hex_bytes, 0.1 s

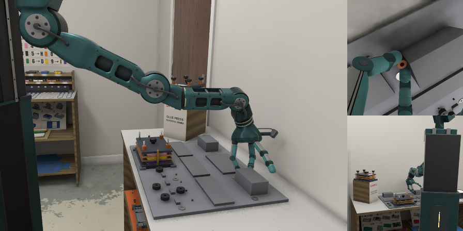R 260 386 840, 6 94 -34, -59 -24 -77, 78, tips 0 -15 153, 93 54 139, -16 9 154. Base. Camera 425, 1 24 97, 100 -3 0

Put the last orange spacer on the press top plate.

82C82876A8008008007C1800800800800800800800800800800800800
